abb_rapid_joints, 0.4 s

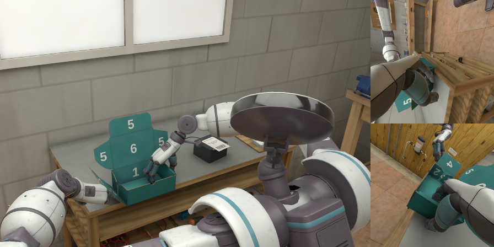R joints 127 38 -102 95 116 -47 -46, 749 -17 842, 5 4 -100, 1 100 4, 55, tips 21 20 153, 30 96 155, 6 95 155. L joints 103 79 -75 115 120 -42 -111, 691 304 890, 71 -21 -68, 35 93 8, 33, tips 22 -31 153, 30 -84 154, 6 -85 155. Torso joints 326. Base. Camera -423 693 1784, 73 -51 -45, -55 -83 5
T_ROB_R: MoveAbsJ [126.6,38.3,-102.3,94.8,116.4,-46.7,-46.3], vmax, fine, tool0;
T_ROB_R: g_MoveTo 54.9;
T_ROB_R: Set_thumb [20.8,20.2,153.3];
T_ROB_R: Set_index [29.7,95.6,154.6];
T_ROB_R: Set_middle [6.1,95.2,154.8];
T_ROB_L: MoveAbsJ [102.6,79.3,-74.7,114.6,120.1,-42.2,-111.5], vmax, fine, tool0;
T_ROB_L: g_MoveTo 32.9;
T_ROB_L: Set_thumb [21.7,-31.4,152.8];
T_ROB_L: Set_index [30.1,-84.3,154.4];
T_ROB_L: Set_middle [6.4,-85.2,154.5];
Set_torso [326.4];
Set_base [0.0,0.0,0.0];

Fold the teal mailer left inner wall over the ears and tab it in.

T_ROB_R: MoveAbsJ [126.7,37.5,-103.5,94.6,115.0,-46.7,-45.5], vmax, fine, tool0;
T_ROB_R: g_MoveTo 59.6;
T_ROB_R: Set_thumb [20.9,19.9,153.3];
T_ROB_R: Set_index [30.8,105.2,155.6];
T_ROB_R: Set_middle [5.3,95.7,155.0];
T_ROB_L: MoveAbsJ [102.9,76.0,-71.8,110.4,130.9,-48.0,-110.4], vmax, fine, tool0;
T_ROB_L: g_MoveTo 34.7;
T_ROB_L: Set_thumb [21.8,-30.1,153.0];
T_ROB_L: Set_index [30.3,-84.9,154.6];
T_ROB_L: Set_middle [6.2,-85.8,154.8];
Set_base [0.1,0.0,0.0];
